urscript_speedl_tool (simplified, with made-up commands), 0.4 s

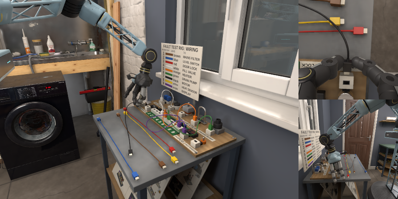R -84 402 1000, -29 94 -16, -47 1 88, 11, tips 0 -19 176, 30 106 170, 0 16 178, -30 104 171. Base. Camera 447, -1 36 93, 100 2 0

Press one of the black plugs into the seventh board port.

speedl(in_tool([-0.012, 0.001, -0.027, 0.00, -0.44, 0.00]), a=5)
rq_move(255)
set_thumb([0.000, 0.000, 0.000])
set_index([0.000, 0.000, 0.000])
set_middle([0.000, 0.000, 0.000])
set_ring([0.000, 0.000, 0.000])
set_base([0.000, 0.000, 0.000])
